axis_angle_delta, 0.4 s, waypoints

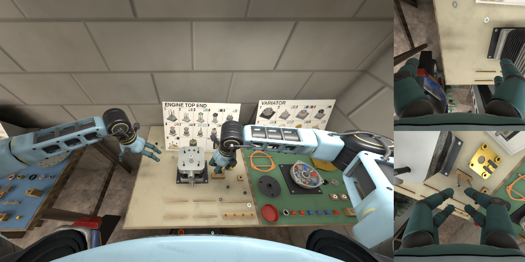R 362 -105 988, 0 0 -100, 50 -86 0, 19, tips 18 -17 131, 19 18 131, -19 17 131, -19 -17 131. L 398 245 1004, -1 0 -100, 0 -100 0, 112, tips 19 77 124, 19 -77 124, -19 -77 124, -19 77 125. Base. Head 0 52. Camera 129 1 1525, 62 0 -79, 0 -100 0

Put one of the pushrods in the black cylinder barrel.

right position: -0.2 0.0 -3.4; rotation: 0.33 -0.23 0.92 0.2; gripper: 1.9; thumb: 0.0 0.0 0.0; index: 0.0 0.0 0.0; middle: 0.0 -0.1 0.0; ring: 0.0 0.0 0.0
left position: 0.0 0.0 0.0; thumb: 0.0 0.1 -0.1; index: 0.0 0.0 0.0; middle: 0.0 0.0 0.0; ring: 0.0 0.0 0.0
base: 0.0 0.0 0.0
